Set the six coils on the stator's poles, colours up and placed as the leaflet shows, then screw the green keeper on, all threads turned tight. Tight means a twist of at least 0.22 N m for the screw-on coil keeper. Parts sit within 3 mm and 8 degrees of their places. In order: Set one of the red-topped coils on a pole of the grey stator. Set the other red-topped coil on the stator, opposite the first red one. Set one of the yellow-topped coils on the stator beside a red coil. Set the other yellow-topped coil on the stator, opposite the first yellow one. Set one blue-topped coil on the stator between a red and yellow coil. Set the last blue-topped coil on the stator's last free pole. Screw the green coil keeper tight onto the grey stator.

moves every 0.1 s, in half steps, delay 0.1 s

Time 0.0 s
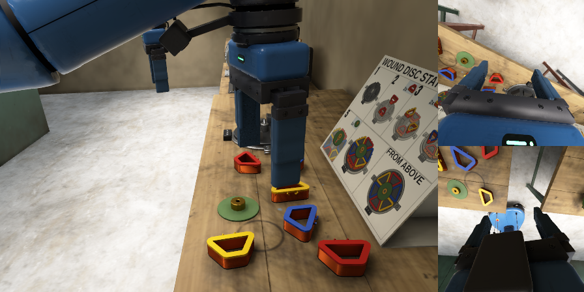C524 R514544333500600500527500404094e442504305 L465546444500600500473500596094e398513409

hold
B501502499
B503506497
B506511495
B509517493
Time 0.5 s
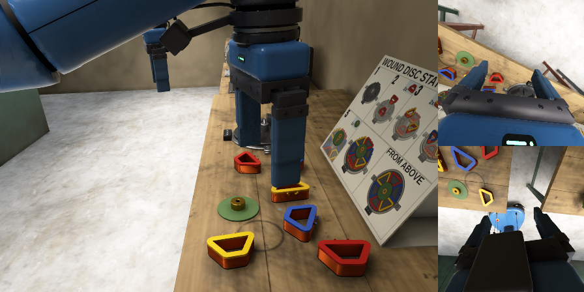C524 R514544334500600500526500404094e442504306 L466546445500600500474500596094e398513410

R501500505 B511524490
B514529487
B517534485
B520539483
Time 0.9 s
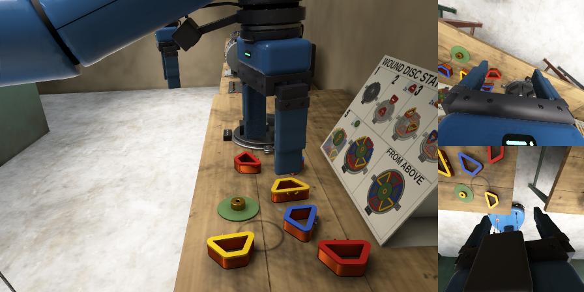C524 R517544341500600500523500403094e443504314 L472546454500600500477500597094e403513419

B522543481
B524547479
B525550477
B527554476
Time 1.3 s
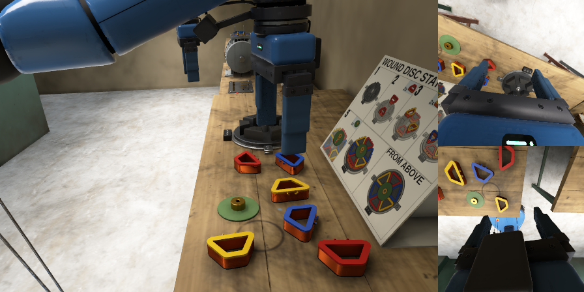C524 R522544353500600500517500401094e446504330 L484546468500600500483500599094e412513437

L499500502 B529557475
B531559474
B532561473
B532563472
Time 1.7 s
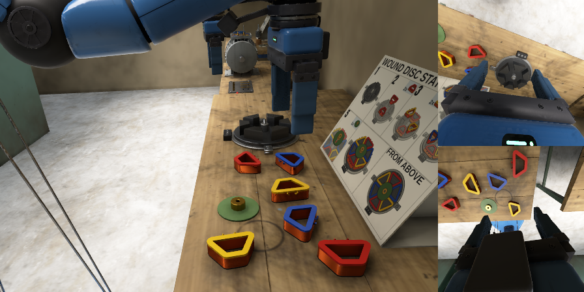C524 R528544366500600500510500401094e452504350 L498546483500600500490500599094e426513460

B532563471
B533563471
B533563472
B532562473
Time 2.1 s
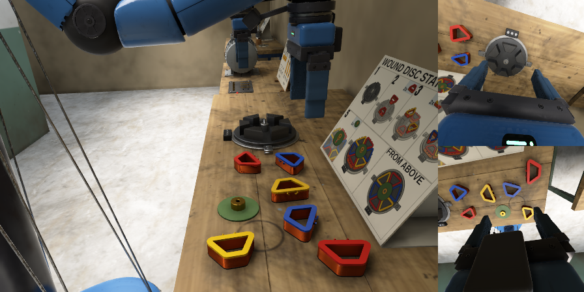C524 R537544381500600500501500400094e460504373 L518546501500600500498500600094e444513484

B531561473
B530559473
B529557474
B528554476
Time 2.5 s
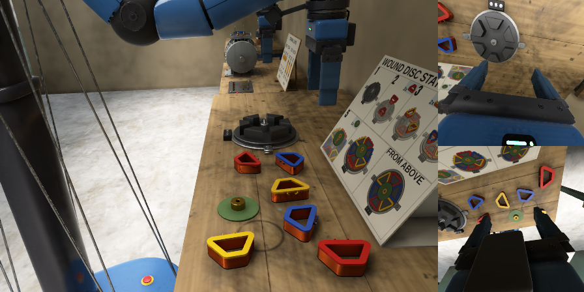C524 R549544397500600500492500400094e470504393 L541547518500600500508500600094e464513506

B526551478
B524547479
B521542481
B519538483
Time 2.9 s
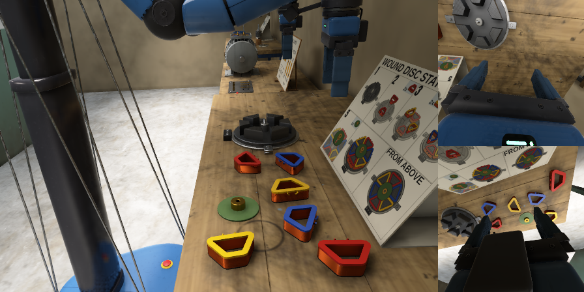C524 R558544408500600500485500401094e480504410 L559547529500600500515500599094e481513523

B517533485
B514528487
B511523490
B509518493
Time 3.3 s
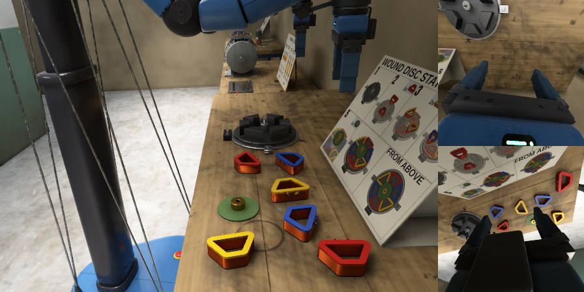C524 R565544415500600500481500402094e486504421 L571547535500600500519500598094e493513533

B506512495
B502505497
hold
hold
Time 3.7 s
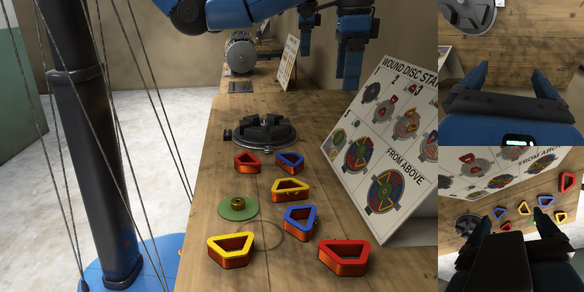C524 R567544417500600500480500402094e489504425 L574547538500600500520500598094e498513537

hold
hold
hold
hold
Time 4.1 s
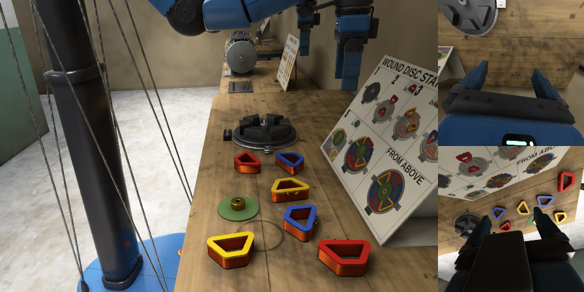C524 R566544416500600500479500402094e489504424 L573546537500600500520500598094e498513536

R500504502 L500504500
R498514498e500516500 L498514500e500516500
R498530498e500534500 L498528498e500534500
R498544498e500544500 L498542498e500544500
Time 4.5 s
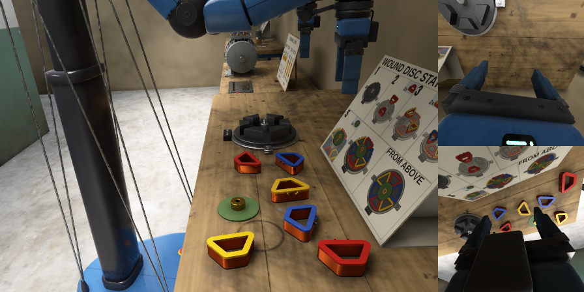C524 R566546416500600500480500402094e489505425 L574549537500600500520500598094e498515537

R502552500e498544500 L502552500e498544500
R502550500e498542500 L502550502e498542500
R500544502e498540500 L500544502e498540500
R498538502e500540500 L498538500e500540500
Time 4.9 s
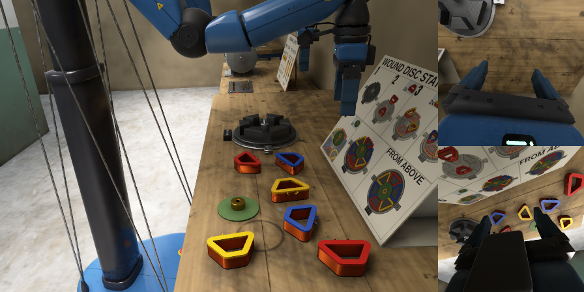C524 R566557416500600500480500402094e489515424 L574560537500600500520500598094e497524536

R498536500e500540500 L498536500e500540500
R498538500e500540500 L498538500e500540500
R500538500e500540500 L500538500e500540500
R500532500e502540500 L500534500e502540500
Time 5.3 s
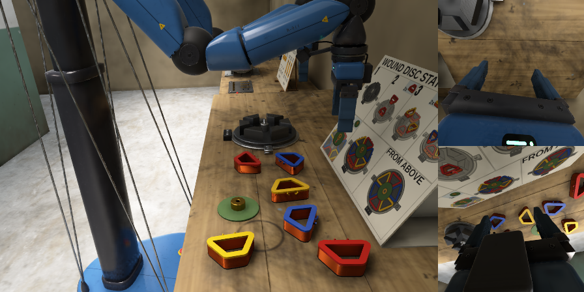C524 R566566416500600500480500402094e489524425 L574569537500600500520500598094e497533537

R500520500e502534500 L500522500e504534500
R500508500
hold
hold
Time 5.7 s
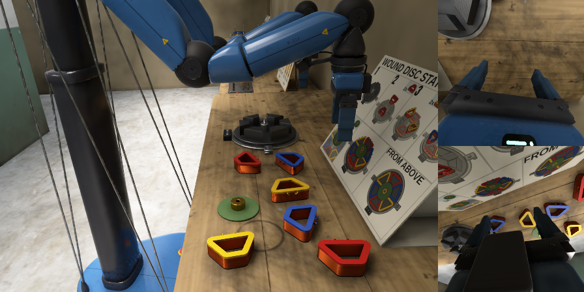C524 R566570416500600500480500402094e489531425 L574573537500600500520500598094e498540536

hold
hold
R493506478500500500484
R487514451500498500500
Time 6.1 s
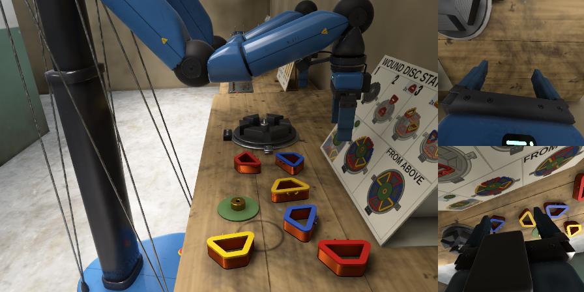C524 R566570416500600500480500402094e489531425 L574573537500600500520500598094e498540536

R479520422500496500500
R473526400500494500500
R470530386500492500500
R468530384500492500500
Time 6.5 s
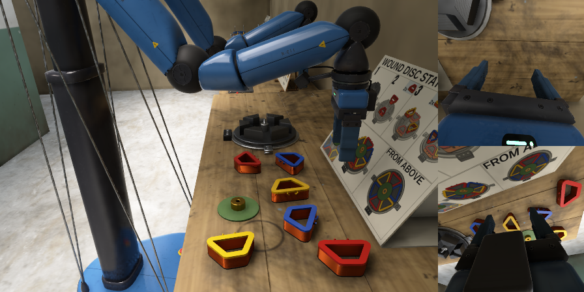C524 R561575397500600500483500401078e486532418 L574573537500600500520500598094e498540537

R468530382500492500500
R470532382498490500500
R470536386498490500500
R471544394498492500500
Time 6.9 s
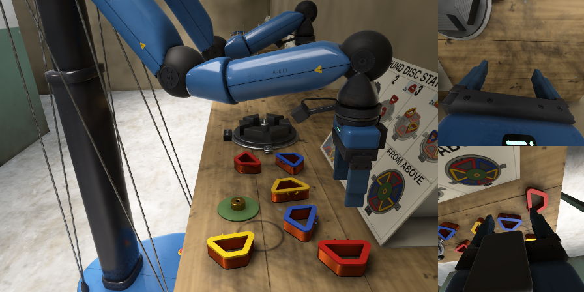C524 R555583370500600500490500400078e484531407 L574573537500600500520500598094e498540536

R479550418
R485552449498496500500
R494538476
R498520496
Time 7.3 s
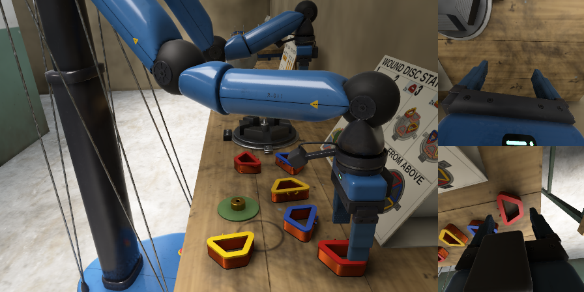C524 R550594355499600500495500400078e484527398 L574573537500600500520500598094e498540537

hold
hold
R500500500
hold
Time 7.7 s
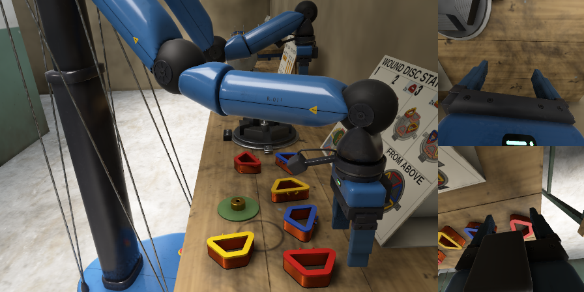C524 R551595355500600500495500400078e484527398 L574573537500600500520500598094e498540536

hold
R490494497
R478492497500498500500
R470496496500496500500
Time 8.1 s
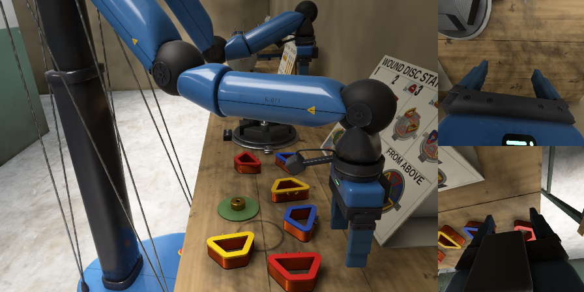C524 R549594354500600499495499400078e483527398 L574573537500600500520500598094e498540536

R468500496500496500500
R478502497
R492504497
hold
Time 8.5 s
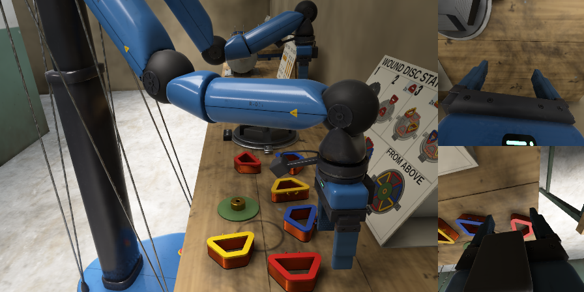C524 R544594353500600499497499400078e478531399 L574573537500600500520500598094e498540536

R500502500
hold
hold
hold
hold
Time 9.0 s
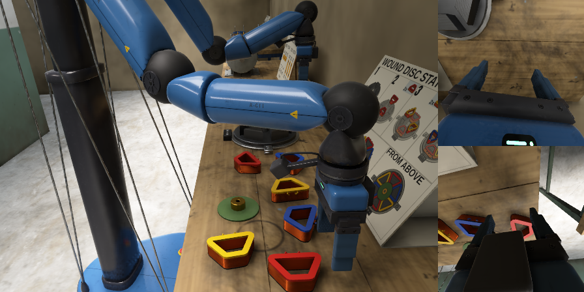C524 R544595353500600499497499400078e478531399 L574573537500600500520500598094e498540536

hold
R498498500
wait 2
R500500500
hold
R486498495500498500500
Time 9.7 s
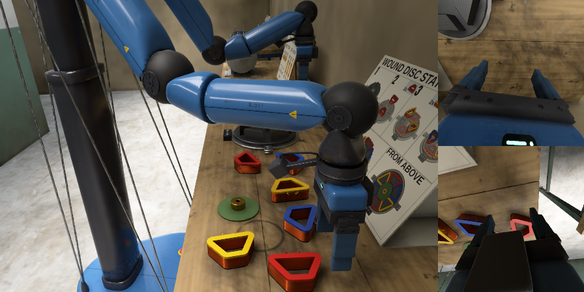C524 R544595353500600500497500400078e478531399 L574573537500600500520500598094e498540536

R465494490
R443492484500496500500
R429496481
R439502482502496500500
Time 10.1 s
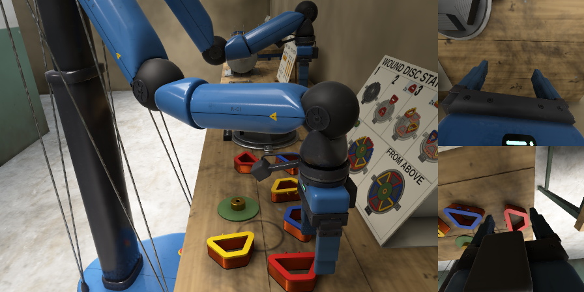C524 R537594351500600499499499400078e473535400 L574573537500600500520500598094e498540536

R467506490
R490504497500500500500
hold
hold
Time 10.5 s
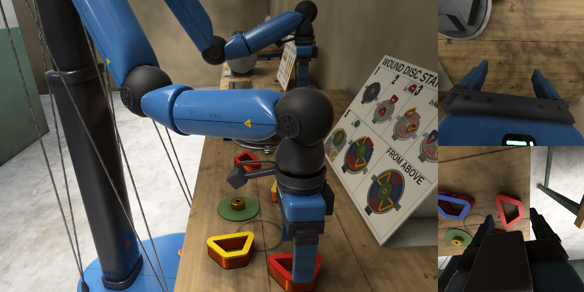C524 R528595348500600500500500400078e467538400 L573573537500600500520500598094e498540537

R500500500
hold
R500510500
R502526500
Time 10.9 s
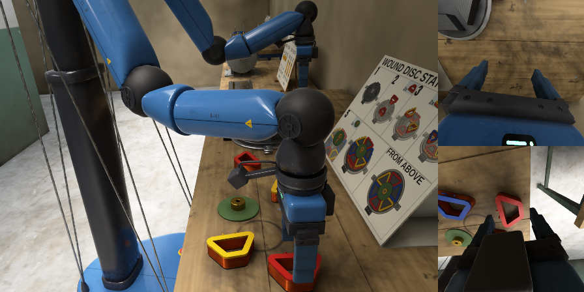C524 R528595348500600500500500400078e468538400 L574573537500600500520500598094e498540536

R504534500
R502536500
R500528500500500500468
R500516500
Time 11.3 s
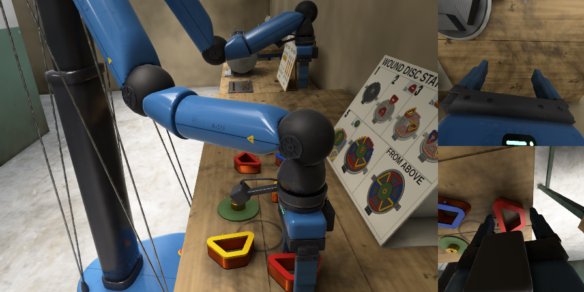C524 R529602348500600500500500400078e468538400 L574573537500600500520500598094e498540536

R500506500
hold
hold
hold
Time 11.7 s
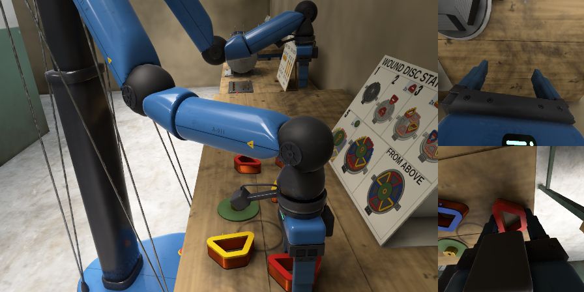C524 R529604348500600500500500400059e468537400 L574573537500600500520500598094e498540536

R500500500
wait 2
R500476500
R500450502500498500500
R499430516500492500500
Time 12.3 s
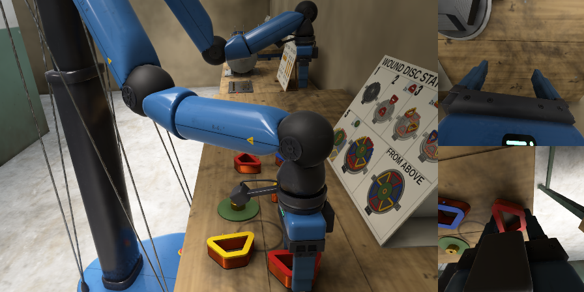C524 R529601348500600500500500400056e468538400 L574573537500600500520500598094e498540537

R497424538500486500500
R495438572500478500500
R493458604500474500500
R492480622500470500500
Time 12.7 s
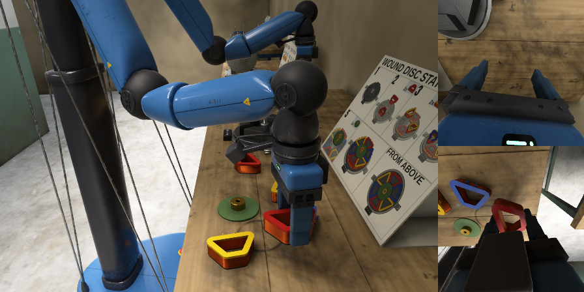C524 R528588357500600500511500401056e465541405 L574573537500600500520500598094e498540536

R493494628502466500500
R493498628502464502500
R493498628500462500500
R491500628502460500500
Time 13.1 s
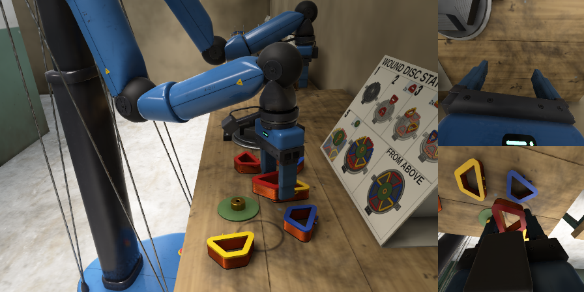C524 R526585388500600499538499408056e457547419 L574573537500600500520500598094e498540537

R491500628502460500500
R491500628502458500500
R491500630502458500500
R491500630502458500500
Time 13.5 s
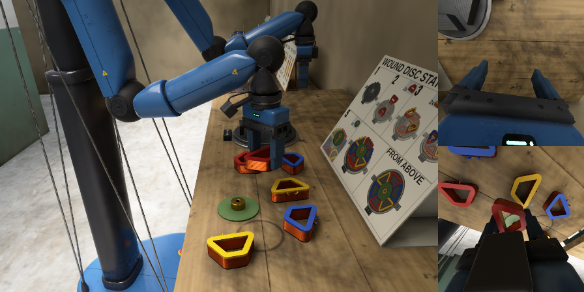C524 R524585416500600500565500424056e449549427 L574573537500600500520500598094e498540536

R493500628500458500500
R493500628500458500500
R493498630502458500500
R493498628502460500500
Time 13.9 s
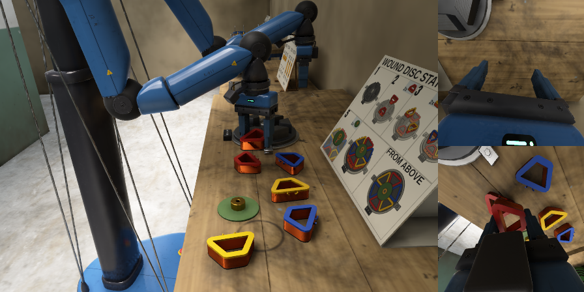C524 R522586444500600499585499448056e446550432 L574573537500600500520500598094e498540536

R491498628502462500500
R491498630502464502500
R493498630502464500500
R493500628502468500500
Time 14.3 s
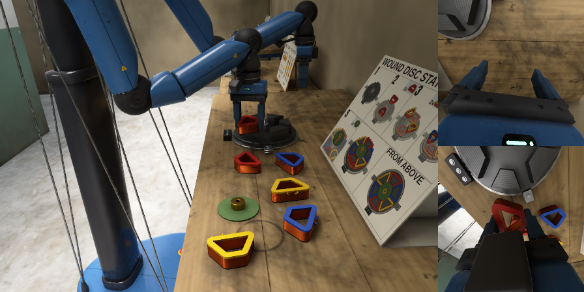C524 R520585468500600499596500471056e450549438 L574573537500600500520500598094e498540536

R494502622502472500500
R493506600502478500500
R495510574502486500500
R497512540502492500500
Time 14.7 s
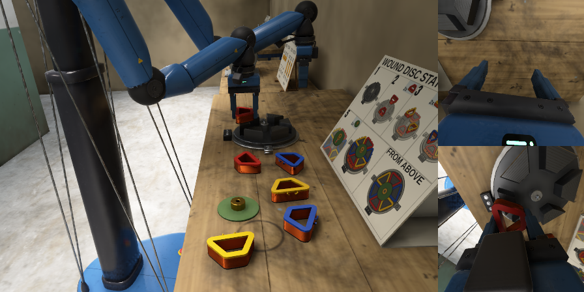C524 R519586494500600499600500492056e456546448 L574573537500600500520500598094e498540536

R499510514
hold
hold
hold
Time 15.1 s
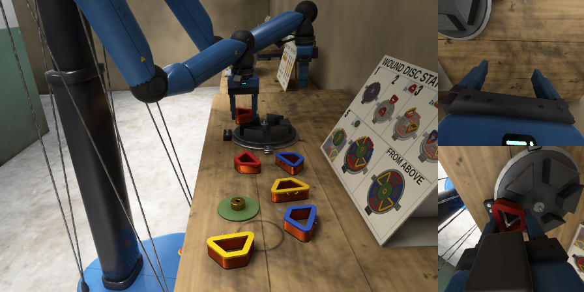C524 R518589499500600500600500495056e457545450 L574573537500600500520500598094e498540536

hold
R500506500
R502514500
R502518500
R500520500
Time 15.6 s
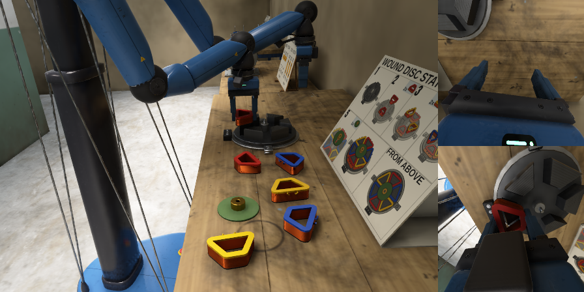C524 R519591499500600500600500495056e457545450 L574573537500600500520500598094e498540536

R498526500
R500530500
R500524500
R500518500500500500510
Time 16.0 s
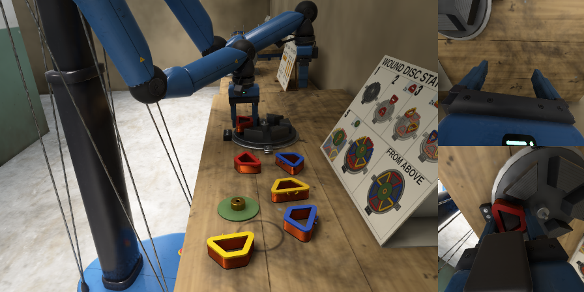C524 R519597499500600500600500495056e456545450 L574573537500600500520500598094e498540536

R498510500
hold
hold
R500500500
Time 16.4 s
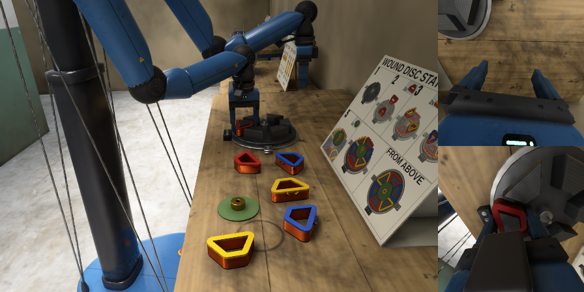C524 R519599499500600500600500495066e456546450 L574573537500600500520500598094e498540536

hold
hold
R500476500
R500454500 L498502498500500500484
R500450496500502500500 L493508489500502500500
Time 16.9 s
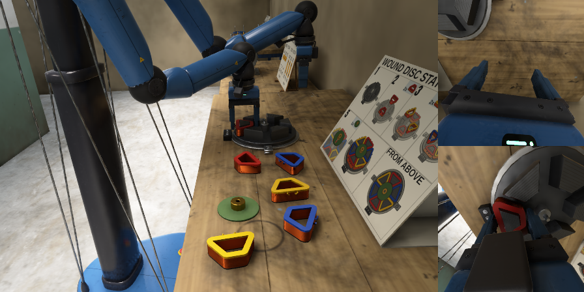C524 R519596499500600500600500495066e456546450 L574573537500600500520500598094e498540536

R497456486500504500512 L482514475500506500500
R495468460500508500500 L466518446500512500500
R491480429498514500500 L447522420500518500500
R487488401500522500500 L436520402500524500500
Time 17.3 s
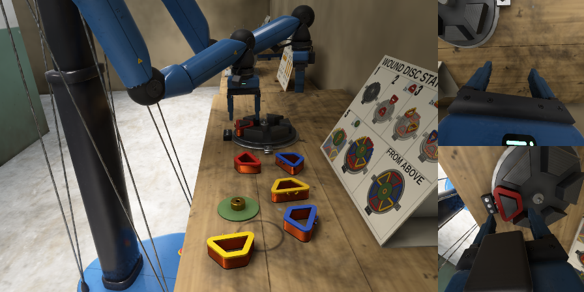C524 R518587493500600500600500490077e455546448 L568576528500600500527500596078e494542534

R484494383500528500500 L431518393500530502500
R484498377498532500500 L429516391500534502500
R484500379498534500500 L429512393498536500500
R484502379500536500500 L429508393498538500500
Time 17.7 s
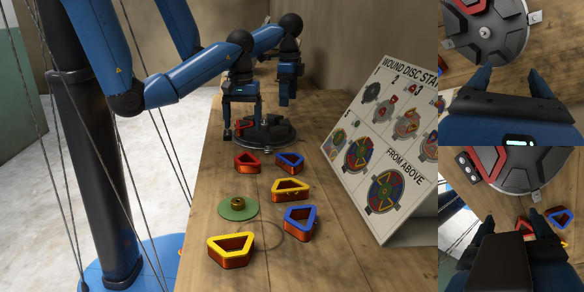C524 R515586467500600500595500469078e446549437 L553580504500600500549499587078e482546528

R484502379500538502500 L431506395500538502500
R484500377498538502500 L436504404500536502500
R486500377498540500500 L445500416498530500500
R486500377498540500500 L457502431498524500500
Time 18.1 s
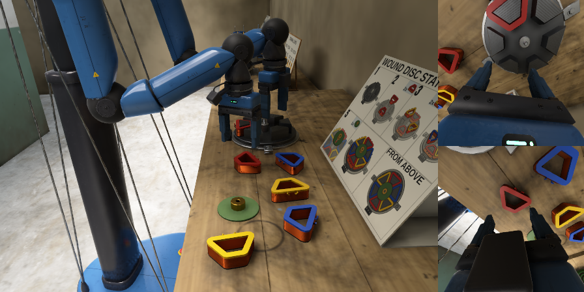C524 R512586443500600501584501446078e437551431 L540582485500600501569499572078e475547524

R486500379496540500500 L462504439498522502500
R486502379496540500500 L453508427498524502500
R486502377498540500500 L442514408500528500500
R486500375498538500500 L435522397500530500500
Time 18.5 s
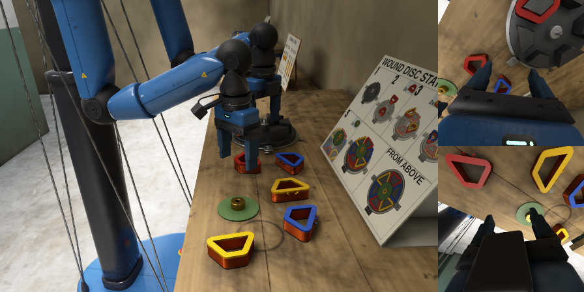C524 R509586413500600501561500421078e434551430 L529583466500600500583500556078e473547519

R486500375498538500500 L435528399500530500500
R484500375498536502500 L449540420498524500500
R486500375498534502500 L467548448498516502500
R488508379498530500500 L486538477498508502500
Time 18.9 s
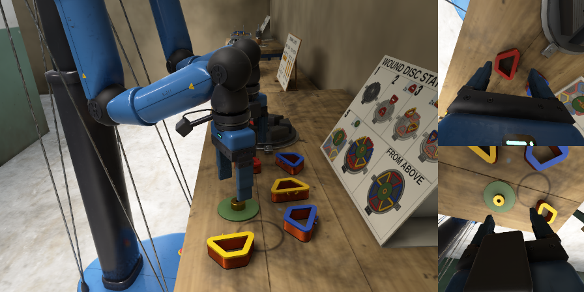C524 R506586386500600501536501407078e439550427 L516591447500600501592500538078e471546512

R488516387498526500500 L496520494
R490530413498522500500
R494540443498516500500 L500502502500500500500
R498532474
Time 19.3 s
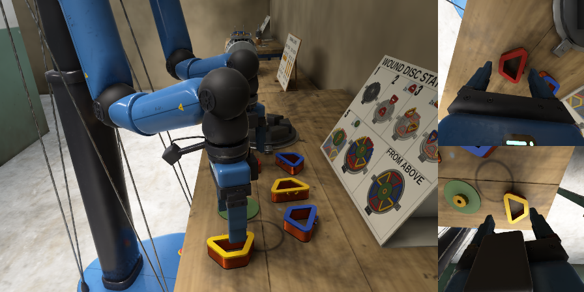C524 R503592364500600501518501402078e446549418 L515595445500600500593500536078e471545511

R501516492
L500498500
R500502500498500500500
hold
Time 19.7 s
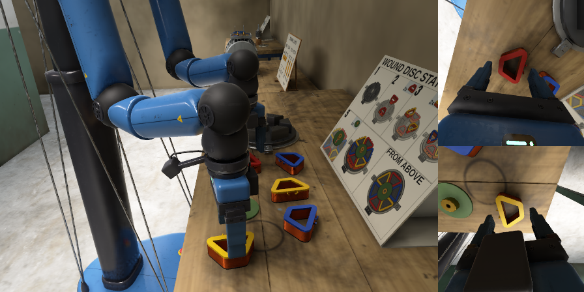C524 R503595362500600500517500401078e446549417 L515595445500600500593500536078e471546511

hold
hold
hold
L502518500
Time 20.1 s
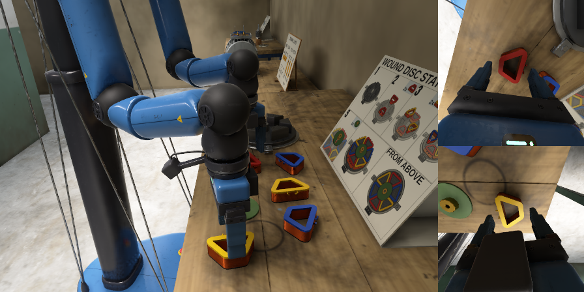C524 R503595362500600500516500401078e446549417 L515595445500600500593500536078e471545511

L502534500500502500500
L500536500
L500532500500500500468
L500522500
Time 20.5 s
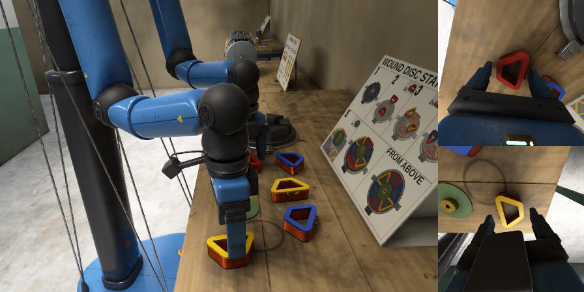C524 R503595362500600500516500401078e446549417 L516602445500600500593500536078e471546511

L500510500
hold
L500500500
L500500500
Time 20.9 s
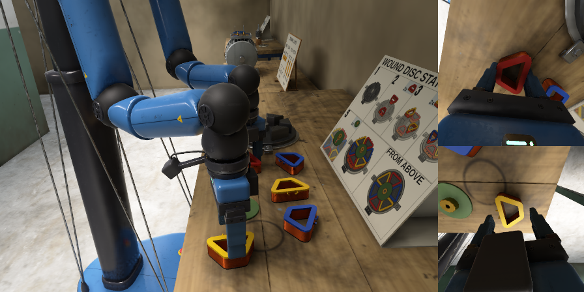C524 R503595362500600500516500401078e446549417 L516604445500600500593500536056e471546511

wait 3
L500478500
L502452502
L509432513500506500500
L518426527500510500500
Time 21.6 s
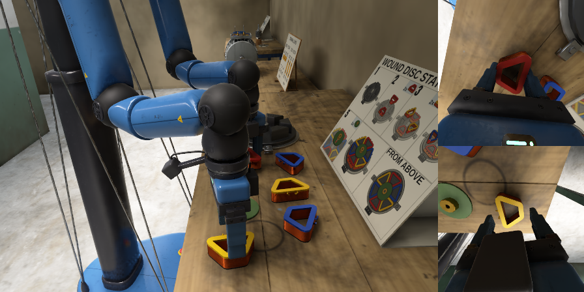C524 R503595362500600500516500401078e446549417 L516599445500600500593500536056e471546511

L536438555500514500500
L555458580500518500500
L566480595500522500500
L569492601502524500500
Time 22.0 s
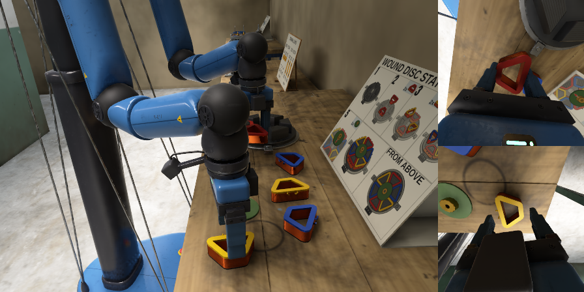C524 R503595362500600500516500401078e446549417 L522587454500600499596500527056e473546515

L571498603502524500500
L571500603500522498500
L567500601500522498500
L564502596502520498500
